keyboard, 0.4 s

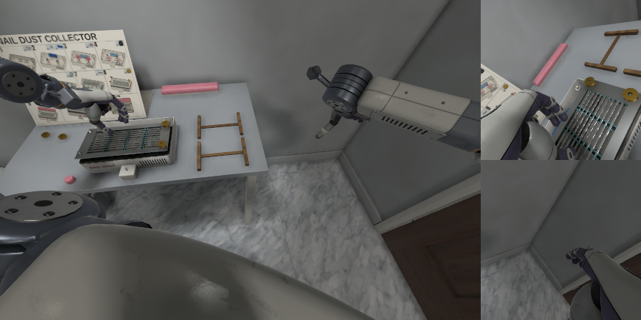R 298 409 422, 1 100 8, 84 -6 54, 96, tips 15 -29 113, 21 122 114, 4 122 115, -12 123 111, -29 119 90. L -364 379 400, 0 100 -1, -35 0 -94, 38, tips 15 -20 124, 24 -73 126, 6 -73 125, -10 -40 66, -21 -39 60. Base. Head 23 54. Camera 520, 0 81 58, 100 0 0

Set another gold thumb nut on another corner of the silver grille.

L> a93 f1 w23 q13
